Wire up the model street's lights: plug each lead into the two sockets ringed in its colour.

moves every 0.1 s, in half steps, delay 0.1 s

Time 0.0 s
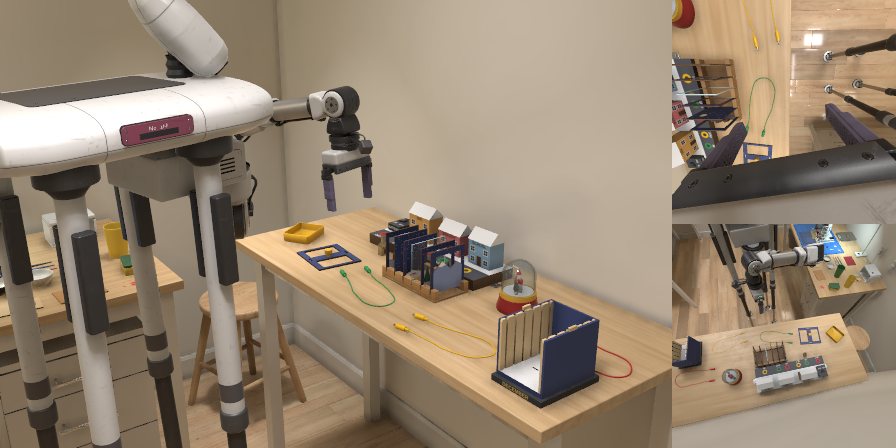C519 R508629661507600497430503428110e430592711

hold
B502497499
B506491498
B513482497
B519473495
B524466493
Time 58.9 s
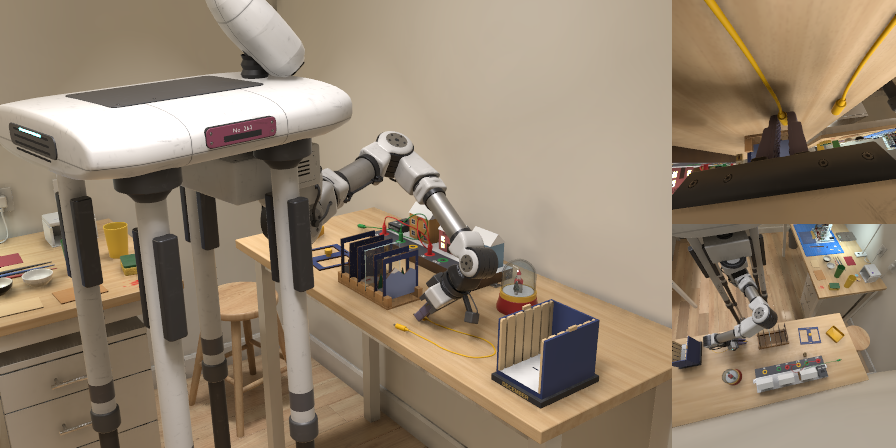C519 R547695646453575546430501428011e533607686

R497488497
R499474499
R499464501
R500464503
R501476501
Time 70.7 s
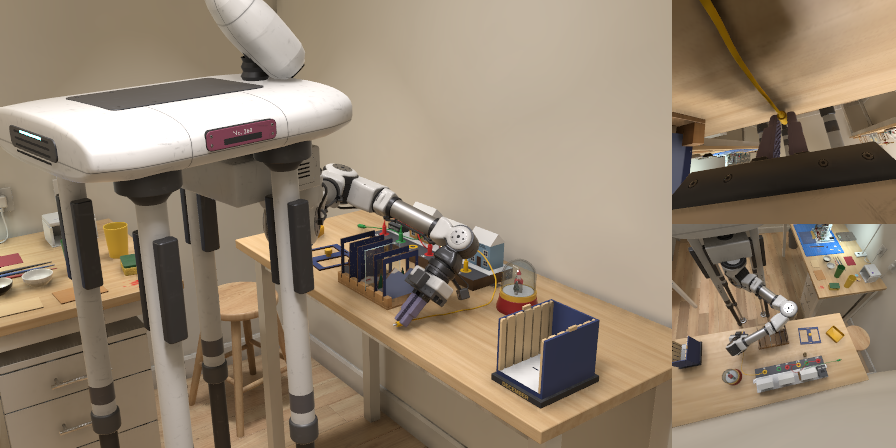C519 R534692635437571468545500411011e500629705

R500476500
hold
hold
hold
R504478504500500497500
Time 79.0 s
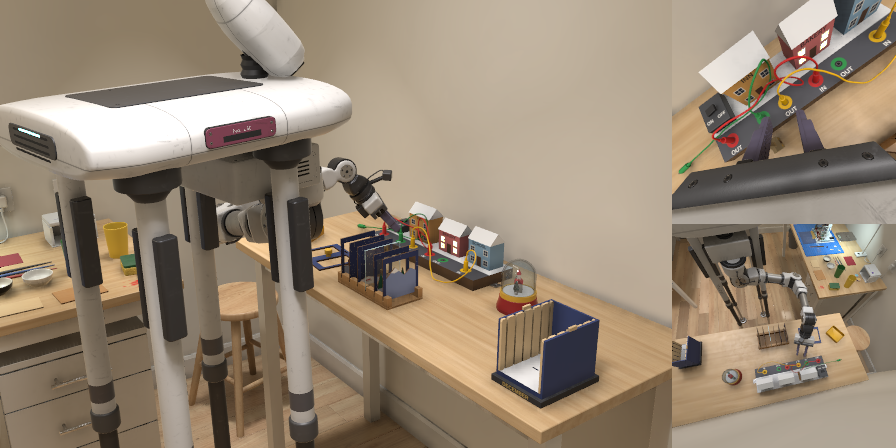C519 R539671744562577517515510402034e426648689

R476482533522534536500
R474488548524536538500
R469490564525536539500
R467494576522534539500
R466496582521534538500
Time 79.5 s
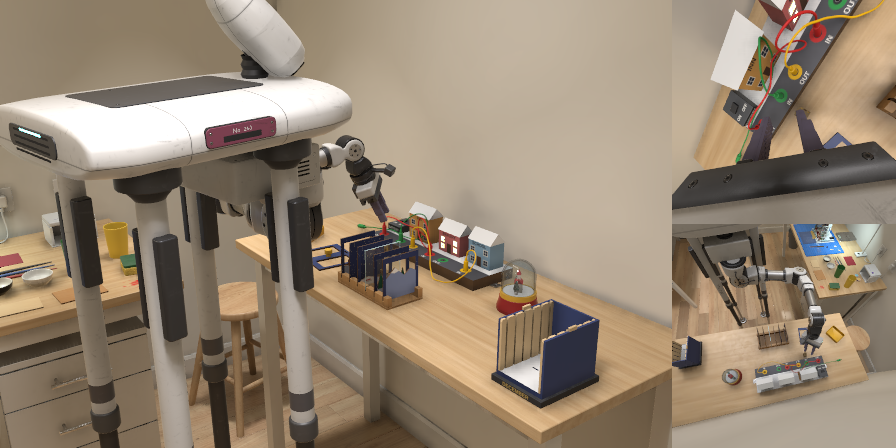C519 R531667755539590519478529407034e432631696

R468502586522534536500
R469506585524534535500
R475514582522532536500
R478520580524534538500
R482522576524536538500
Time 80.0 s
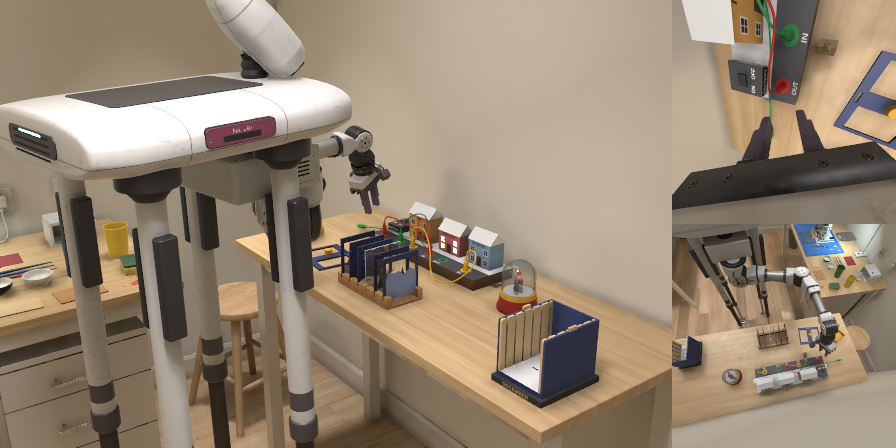C519 R524669776515595528442531425034e444620702

R485522573525536539500
R488518573525536539500
R487514574527536538500
R484510574525534537500
R485508570524532535500
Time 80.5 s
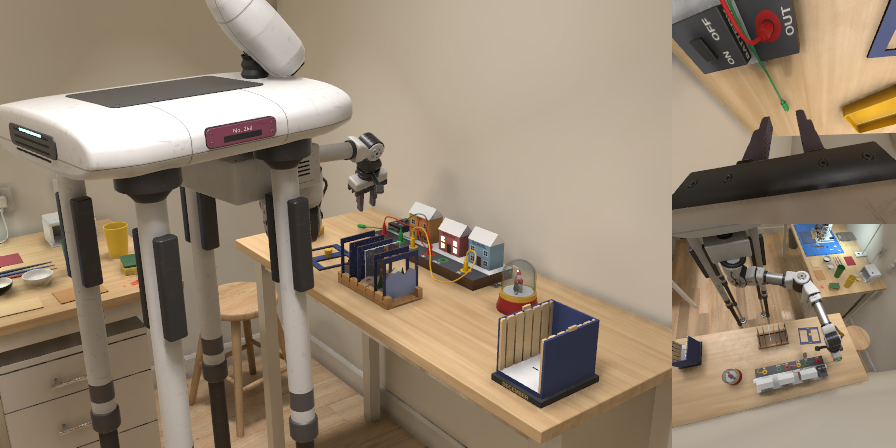C519 R520673796495588547413519454034e456617706

R489512562518528529500
R489522548515522522500
R493530531509514513500
R498530518505506506500
R498518507503502503500
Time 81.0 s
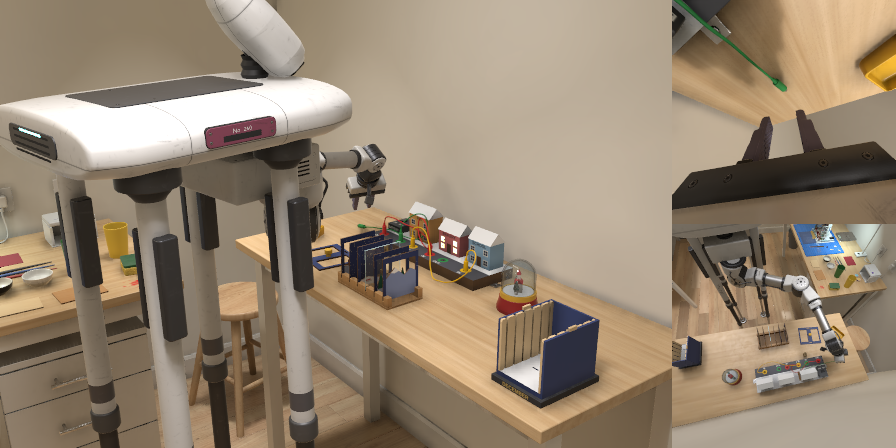C519 R517677808487580559404505473034e464618707

R499506501
hold
hold
R503518503
R503536506
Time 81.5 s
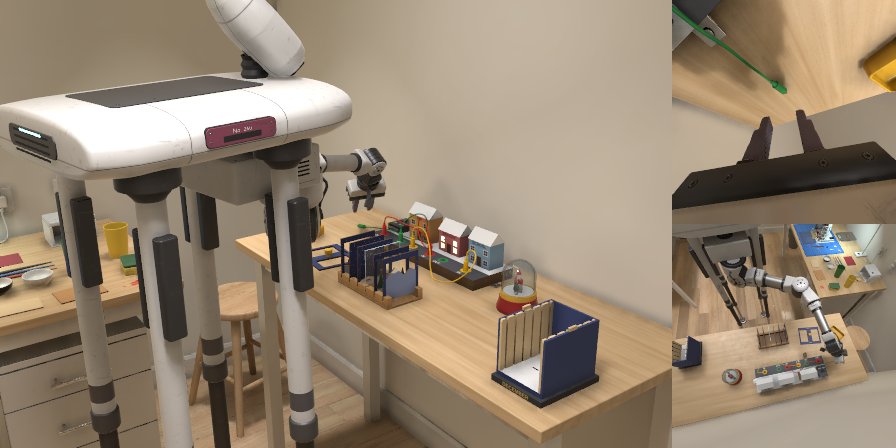C519 R517679809487579560404504474034e464620707

R503546506
R503544506
R501540504
R500536506
R500530503
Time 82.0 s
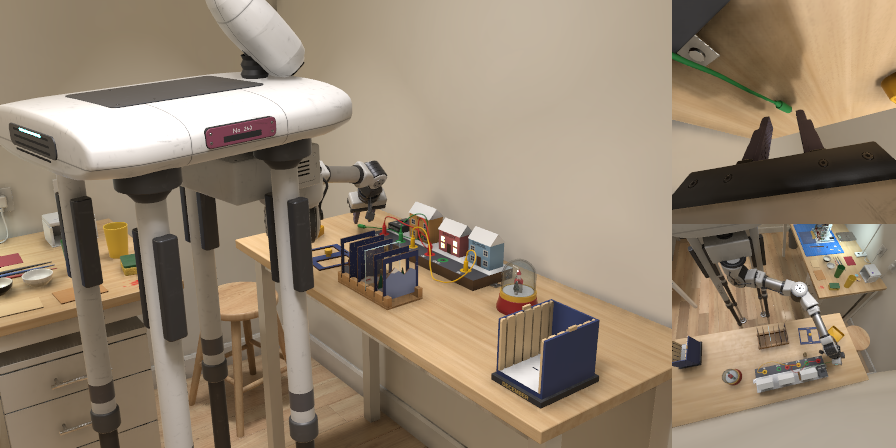C519 R517690810487579560404504474034e467625707

R501520501
R500510500
hold
hold
R500500500500500500466
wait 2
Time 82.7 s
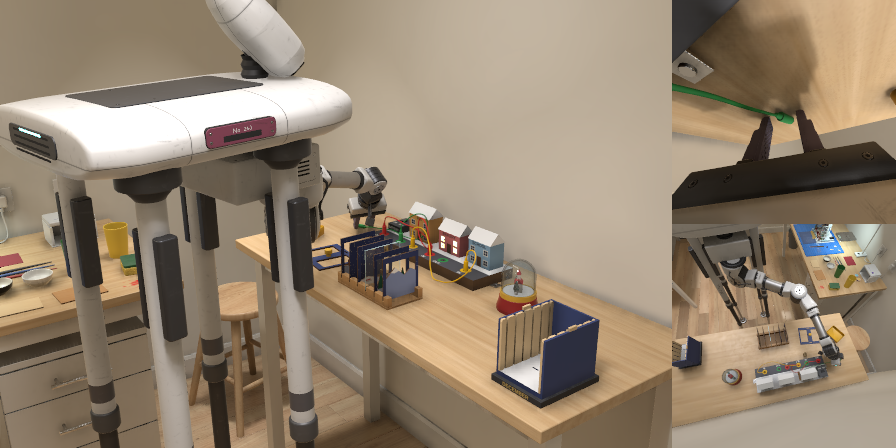C519 R517693811487579560404504474034e468628707

hold
hold
hold
R500498500
R500488500
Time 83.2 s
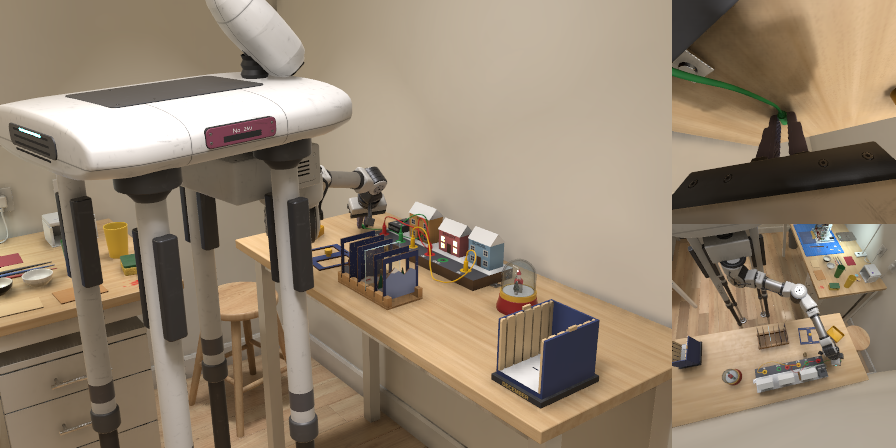C519 R517693811487579560404504474011e468628707

R500474500
R500464500e490490498
R499464501e494488500
R500476500
hold
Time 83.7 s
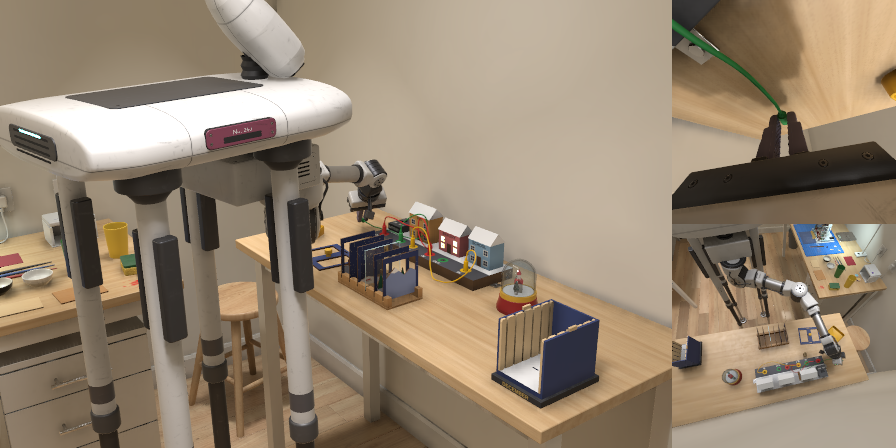C519 R517687811487579560404504474011e467626707

hold
hold
R502478496500494497500
R502458487499486493500
R507442475496470487500
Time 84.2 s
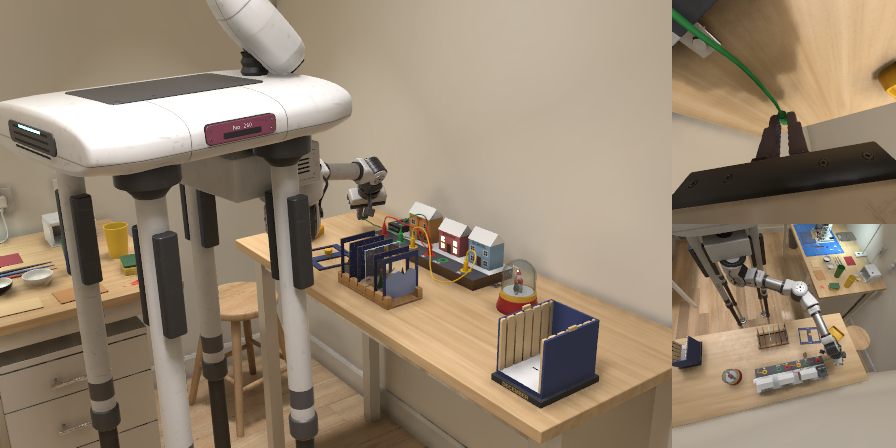C519 R517685810487579560404505472011e467624707

R507442461495456483500
R515442451498448480500
R512448445498444480500
R513448440499442482500
R511448435501442483500
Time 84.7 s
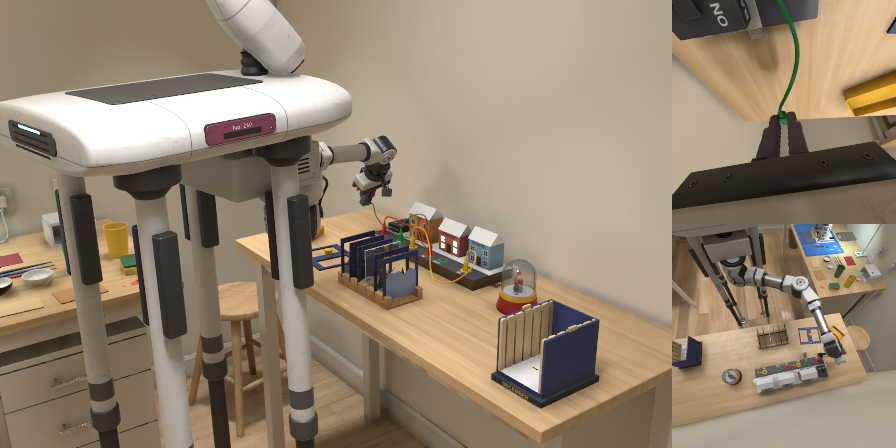C519 R520670800478583552423518439011e467616707

R512444430504444483500
R512446427505446485500
R514446423508446482500
R518450422509448481500e489486497
R519454420514450479500e486486497
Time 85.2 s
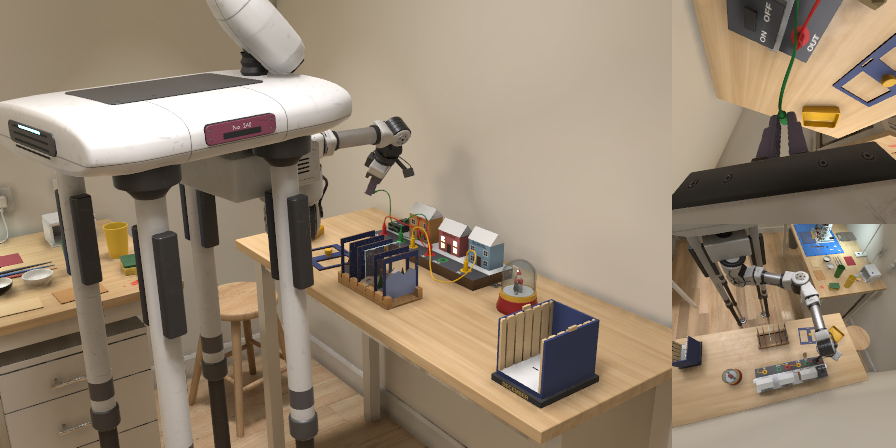C519 R523656782469586541464530412011e467608707

R524460419517452477500e486470494
R526466419521454473500e481448488
R529474419521456470500e475450485
R534484418523460466500e476472489
R536494418523462463500
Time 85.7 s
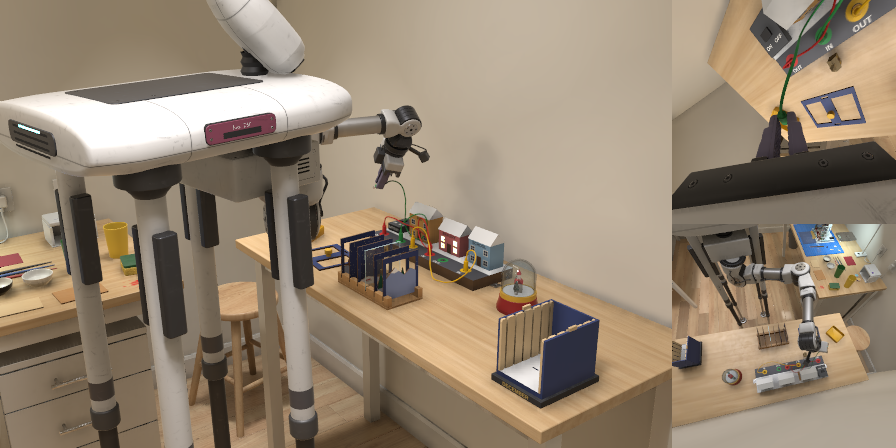C519 R530646761471586543511547413011e462600704

R539506418523466460500
R539514418523468457500
R539524421523470454500
R542530424522472453500
R542538427519472453500e498550510
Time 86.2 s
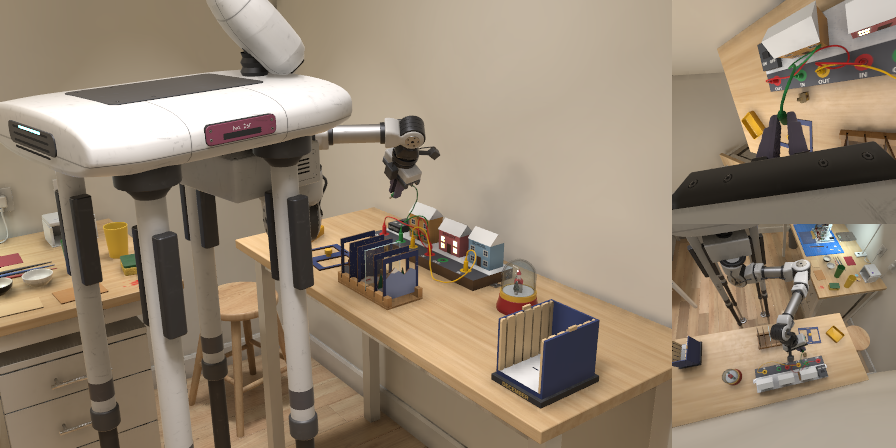C519 R540648740488583554553552433011e456602704

R543544431519474453500
R543550437516474453500
R544554441515474451500
R548558446511470452500e539548510
R552560450509468454500e558516510
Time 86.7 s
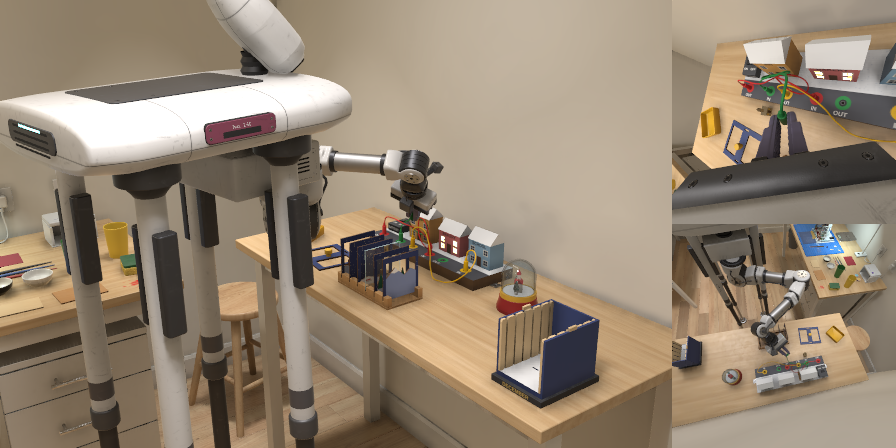C519 R551660723507574567585531457011e459616706

R551560459506468459500e568492509
R547558471503470465500e572488505
R536554489501478477500e552508504
R527544500499488487500
R514528503
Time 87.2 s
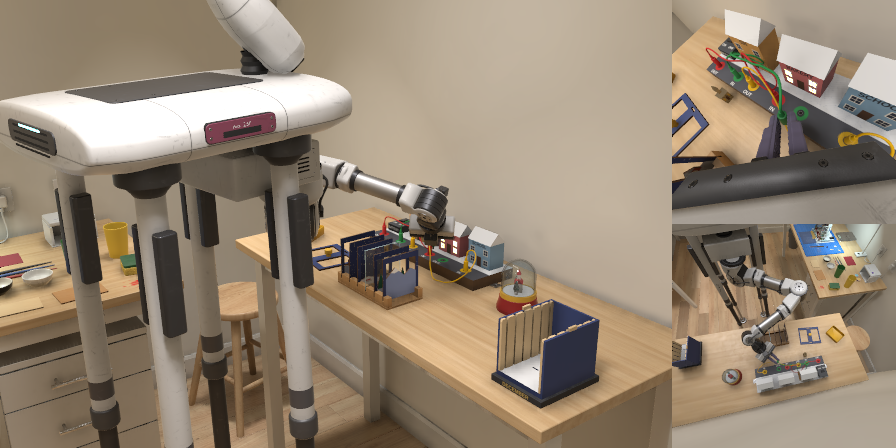C519 R563675714513567573598502481011e475618708

hold
hold
hold
R508504509
R518510516
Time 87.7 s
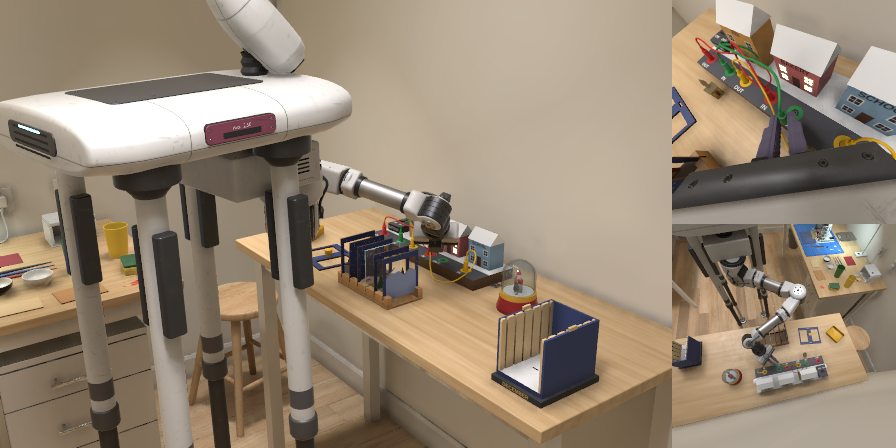C519 R565678714513567573599500483011e477620708

R522512518
R519512518501500499500
R514510512
R507508507
R503508503
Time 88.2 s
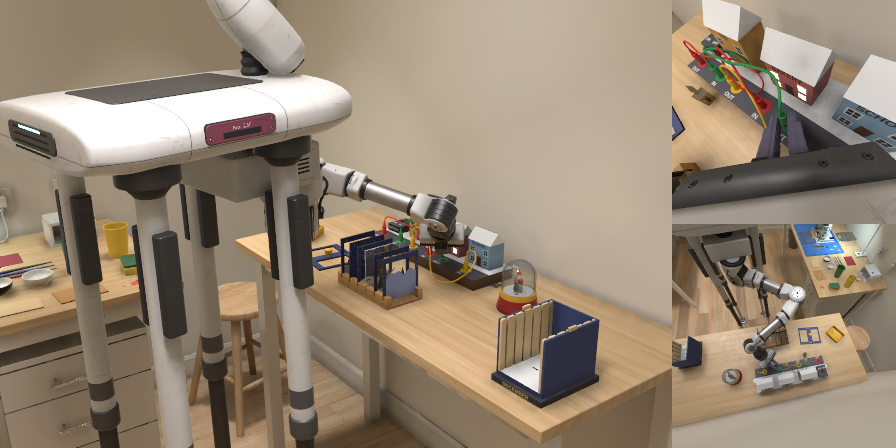C519 R569681718513566574599500483011e479622708

R501510501
R501512499
R501514499
R500518500
R500520500
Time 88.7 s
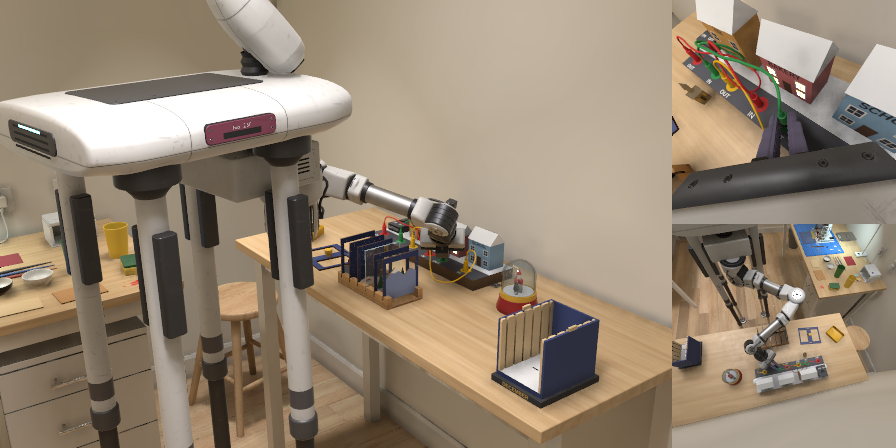C519 R570684719513566574599500483011e480624708

R499524499
R500528500
R500524500
hold
hold
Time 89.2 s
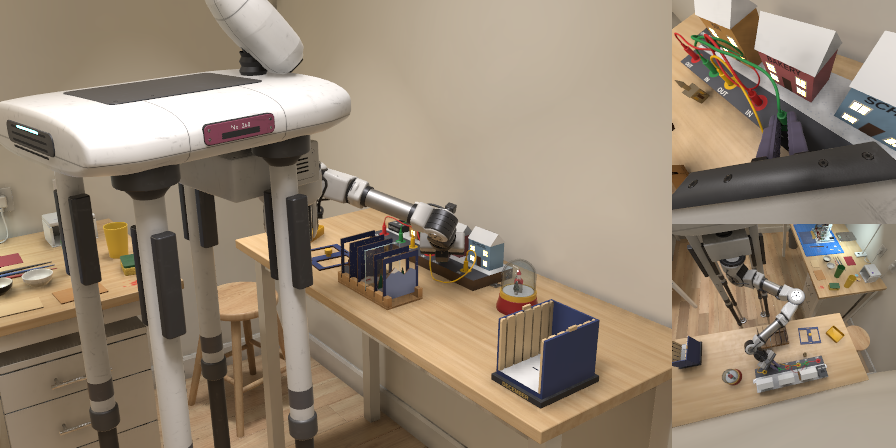C519 R569686719513564575599499483011e481625708

R499516499
R499510499
R499504499
R499500499
hold
hold
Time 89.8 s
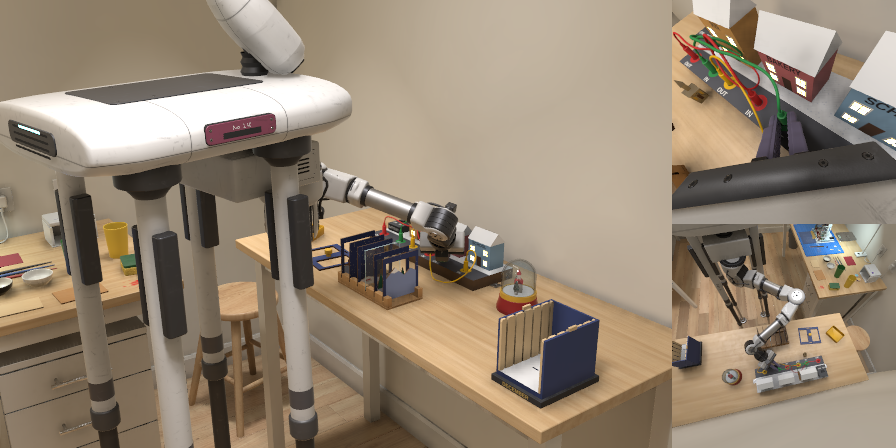C519 R569686719513566574599500483011e480625708

R499498499499500501519
hold
hold
hold
R500500500
hold
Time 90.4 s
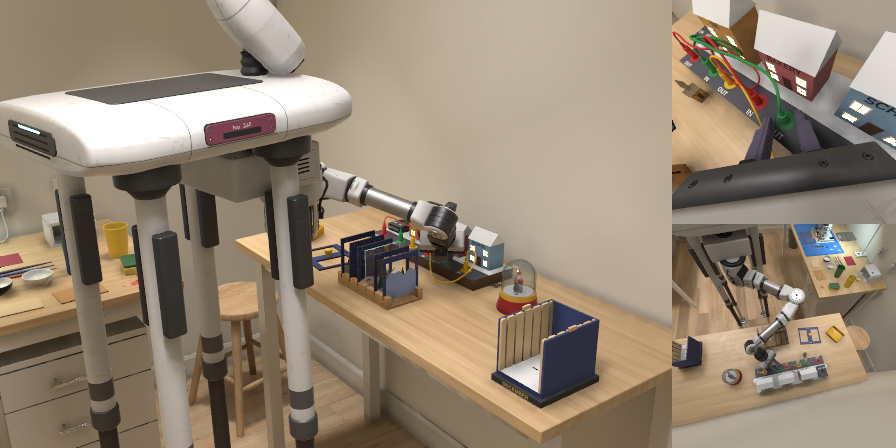C519 R569685719513566574599500483030e480625708

R499490493
R497472479
R492450467499506501500e497468503
R488434463498512504500e484452501
R487426474498518507500
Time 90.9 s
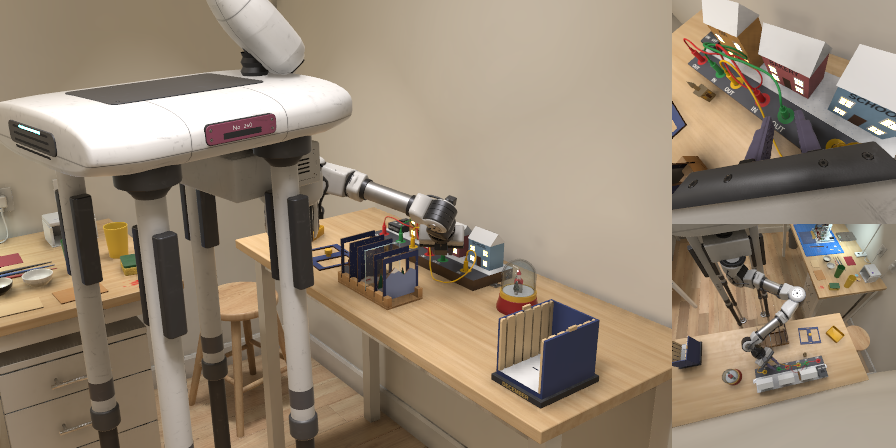C519 R568678714514567573598501480030e480622708

R486430491497526511500
R480442510495536515500
R472450528492544518500
R459458532488550519500
R445468526486554518500
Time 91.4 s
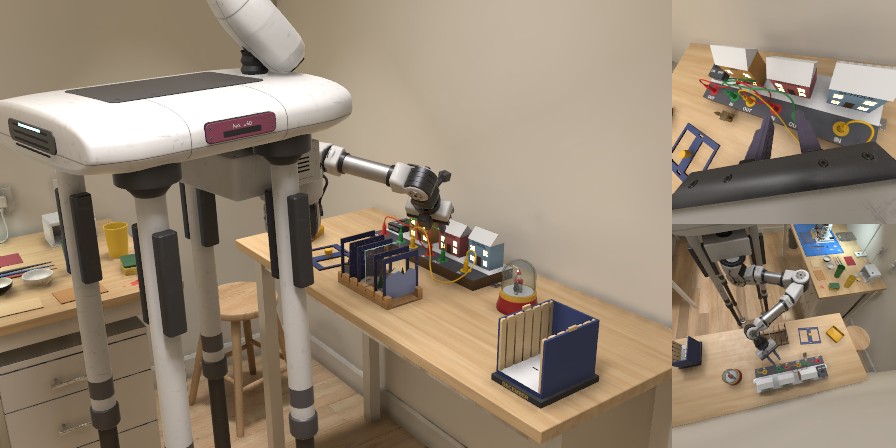C519 R563663715526573564587511452030e465608706

R433478515484556518500
R423486508482556516500
R419488506482554513500
R420488508483556508500
R422486512483558505500e408538446
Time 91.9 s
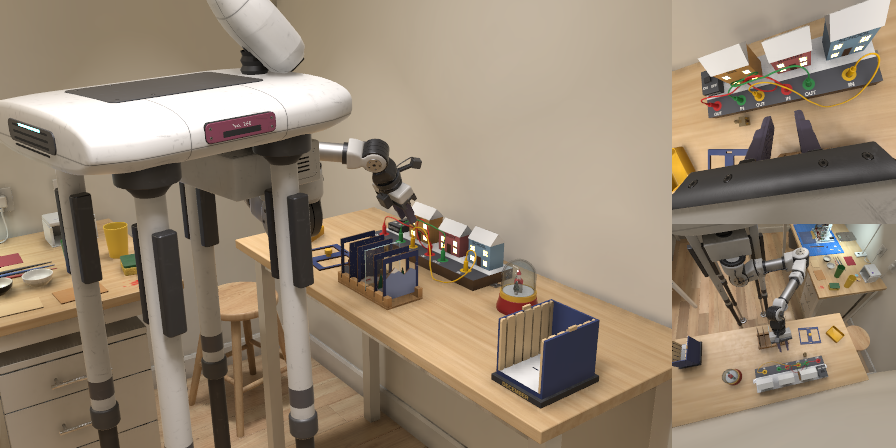C519 R544657718540584536553511416030e433603695

R424486515482558501500
R427488518483558496512
R427494518485558489500
R426502514487560485500
R426510511489560483500
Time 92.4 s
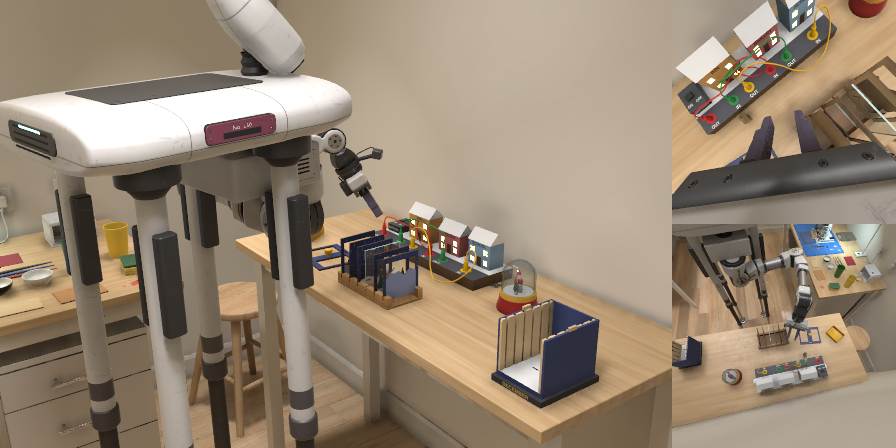C519 R524655722553585500505497400032e414616683

R429520505492558483500
R432532500495558480500
R437544493497558481500
R443554485499558482500
R446560476499556484500
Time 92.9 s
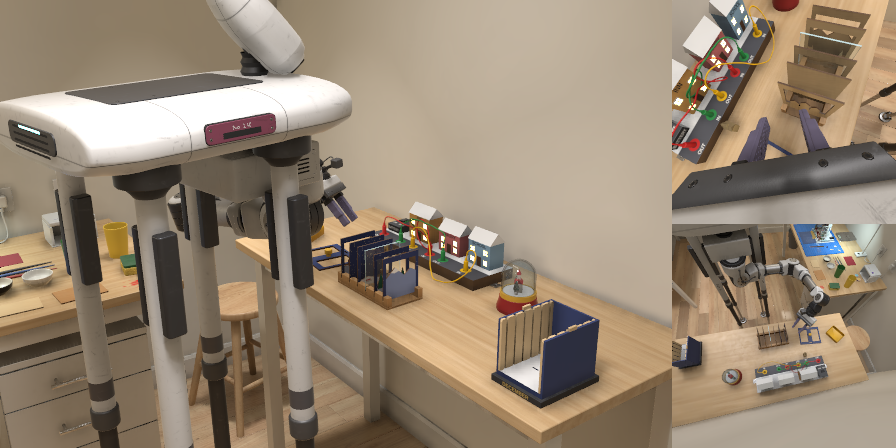C519 R506662722557575467455495411042e411636678

R449562471501558489500
R458558468499554493500
R472554466500546497500e508500509
R484548468500534500500e501490504
R497542470501520501500e500498500
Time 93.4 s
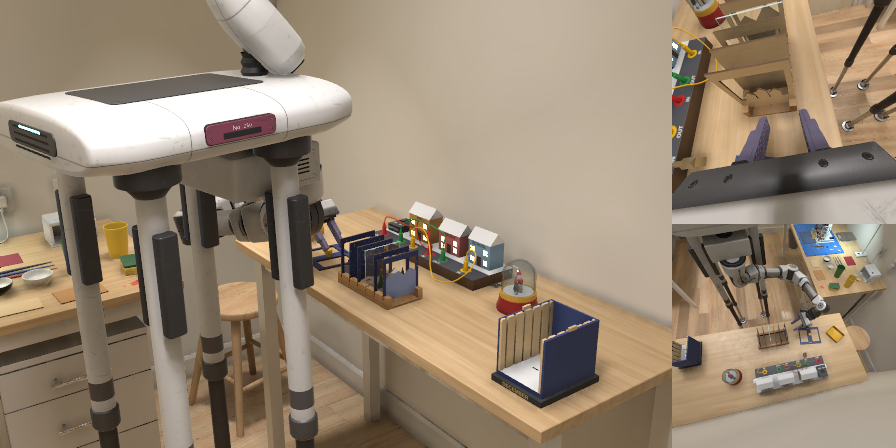C519 R496677715543571443420500440042e413645678

R504530478e500508497
R503516489500502500500e497504497
hold
hold
hold
R505512493
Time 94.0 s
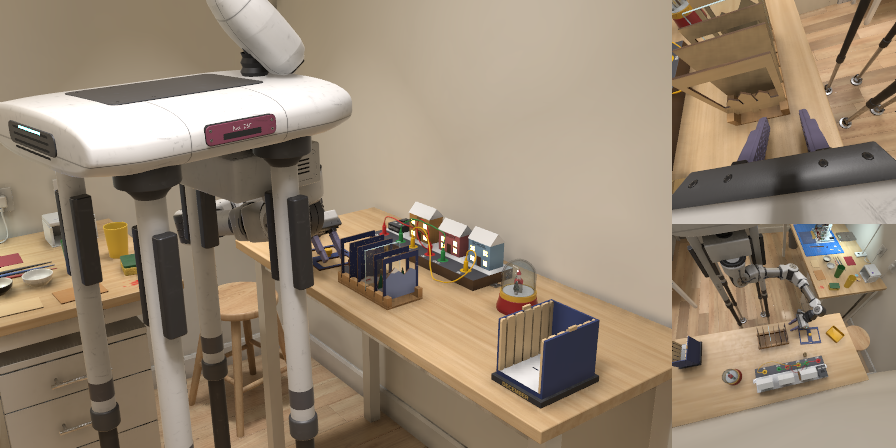C519 R496682711539571441416500445042e413645678

R508522485
R511530479
R511528479
R511526482
R509520486
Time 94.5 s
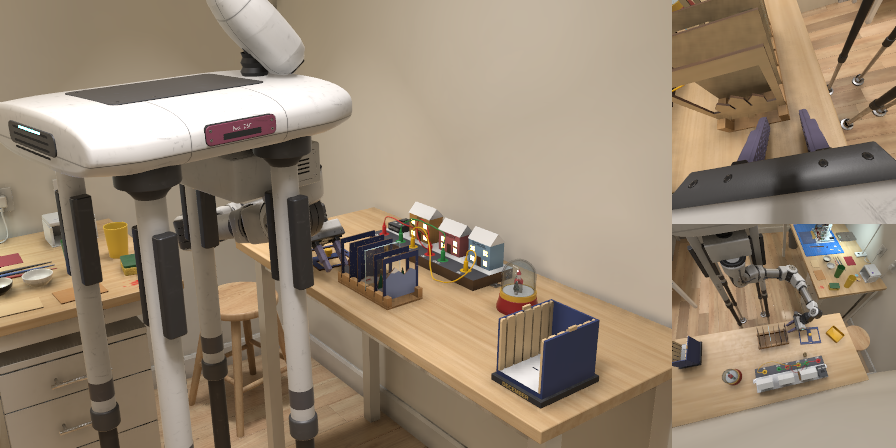C519 R498688707539571441417500445042e413648677

R508512490
R505508493
hold
hold
R500500500
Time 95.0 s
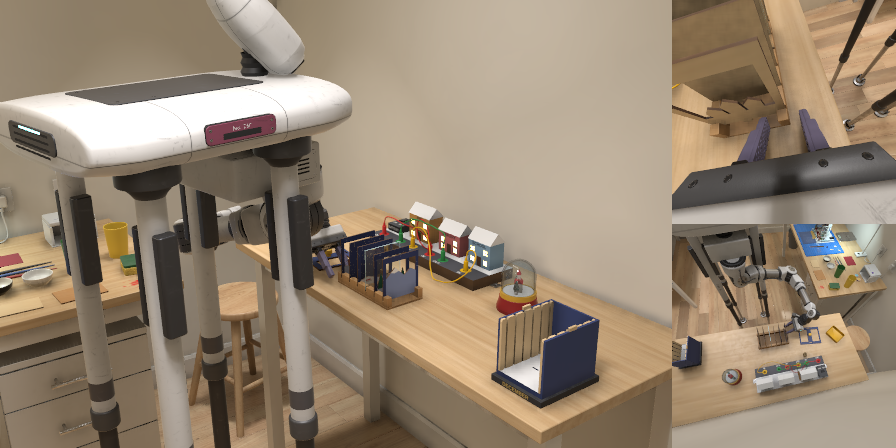C519 R500691705539571441417500445042e413650676

R500500500500500500460
R500500500500500500460
R500500500500500500460
hold
R500500500500500500466
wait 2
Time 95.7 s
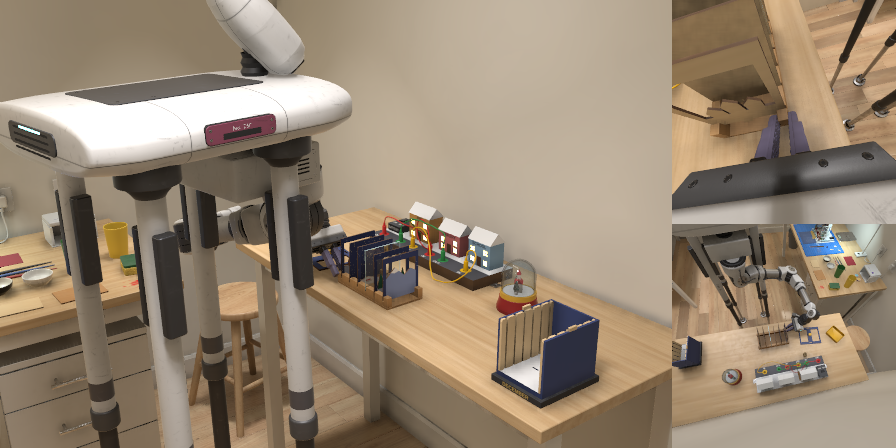C519 R500691705539571441417500445014e413650676

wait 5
R510500502
R517500504
R525500504
R527500505
R532500506
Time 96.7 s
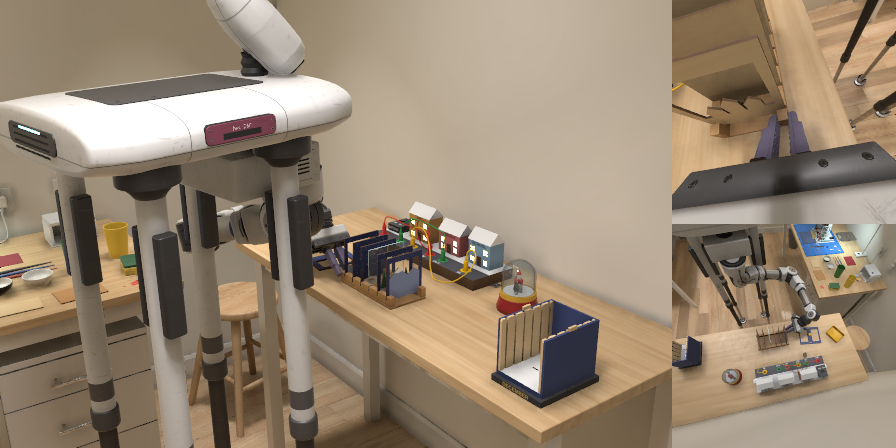C519 R502691706539571441416500445013e414650677

R534500507
R536500507
R538500509
R541500509
R538500509
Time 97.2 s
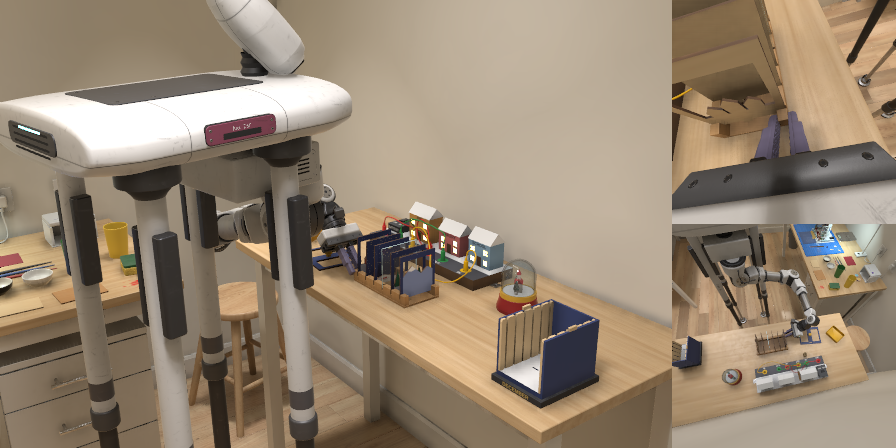C519 R511691707539571441416500445013e420650683

R536500507
R536500507
R534500507
R529500506
R525500504
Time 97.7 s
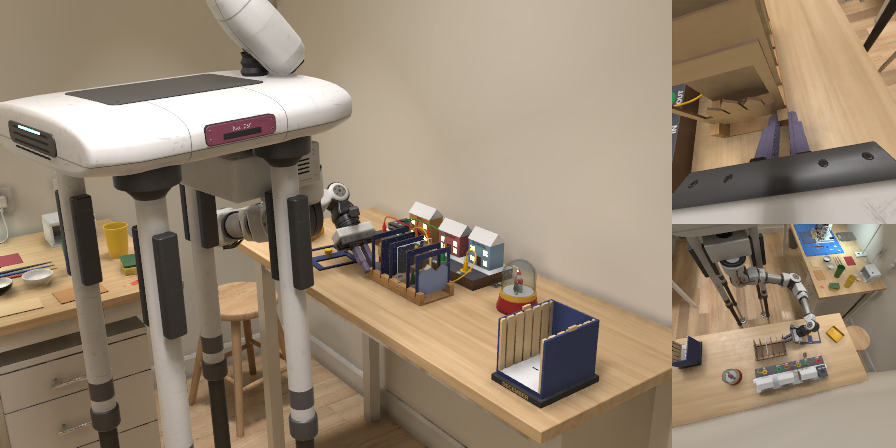C519 R521691709539571441416500445013e427650688

R521500505
hold
R504500502
hold
hold
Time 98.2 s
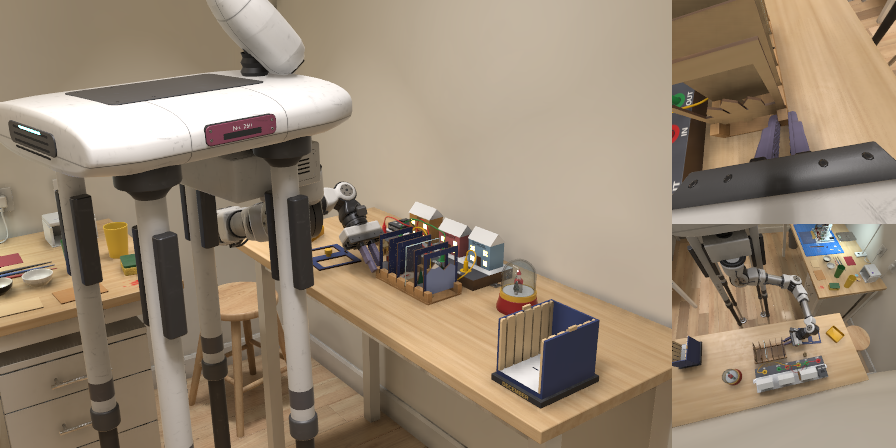C519 R525691710539571441416500445013e430650690

R500500500500500500517
hold
hold
hold
hold
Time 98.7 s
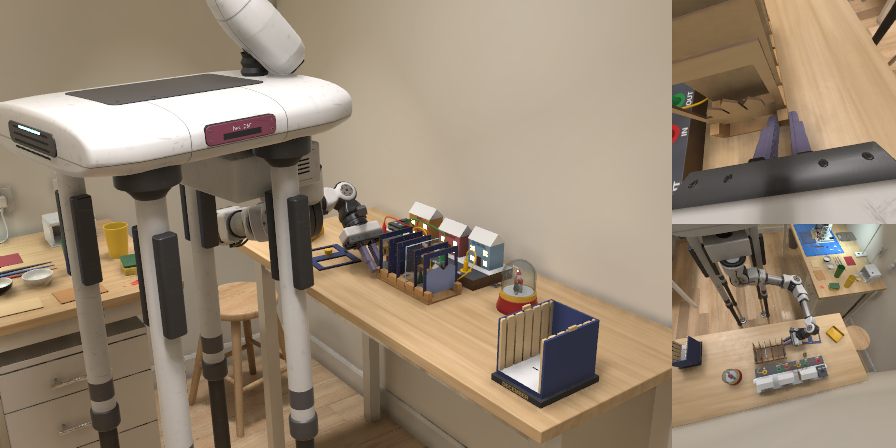C519 R525691710539571441416500445023e430650690

hold
R495492507
R489476518
R477456529
R467436535
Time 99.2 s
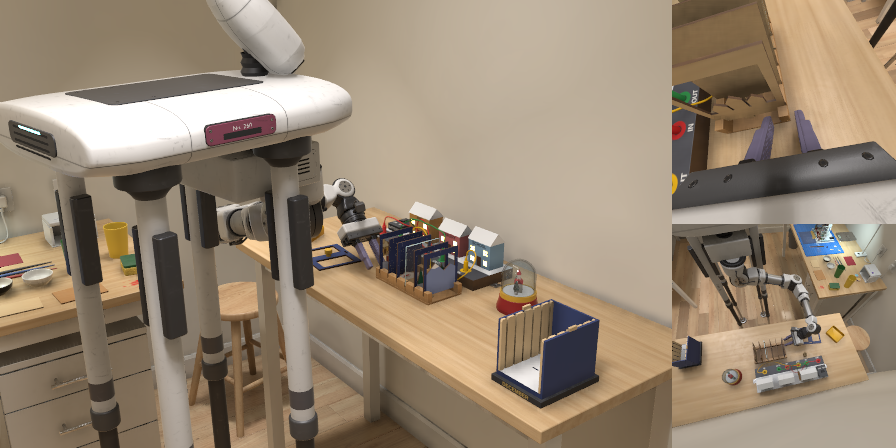C519 R523688713539571441416500445030e430649691

R456420538501500501520
R450408534
R450406532500500500540
R452412530500500500540
R461426525500500500540e493450504
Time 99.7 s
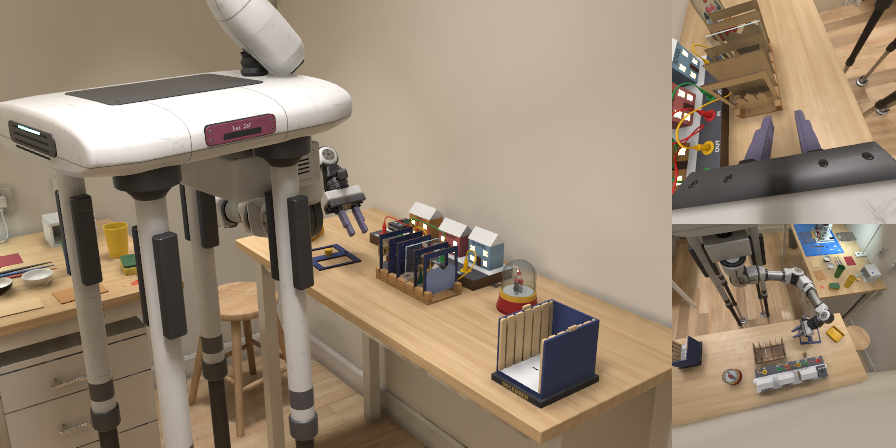C519 R512666721539571441416500445033e427638692

R472446520499500501540e490440501
R484468512e496454501
R493486507e496476498
R499496501
hold
